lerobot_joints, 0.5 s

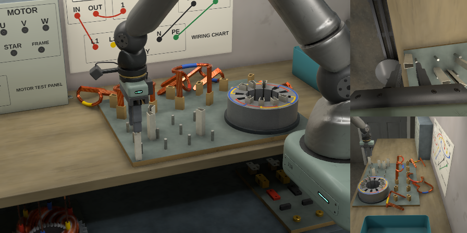R joints 24 31 -15 110 12 40 -45, 429 -285 913, 0 0 -100, -3 -100 0, 31. Torso joints 532. Base. Camera 739 982 1532, -28 -86 -42, -95 32 -2
{"j1.pos": 23.9, "j2.pos": 31.3, "j3.pos": -15.3, "j4.pos": 110.2, "j5.pos": 12.1, "j6.pos": 40.3, "j7.pos": -44.7, "grip.pos": 28, "t1.pos": 532.0, "forward.pos": 0.0, "left.pos": 0.0, "turn_left.pos": 0.0}

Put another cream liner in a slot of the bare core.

{"j1.pos": 24.6, "j2.pos": 32.7, "j3.pos": -14.7, "j4.pos": 110.8, "j5.pos": 12.8, "j6.pos": 38.2, "j7.pos": -45.4, "grip.pos": 28, "t1.pos": 531.9, "forward.pos": 0.0, "left.pos": 0.0, "turn_left.pos": 0.0}
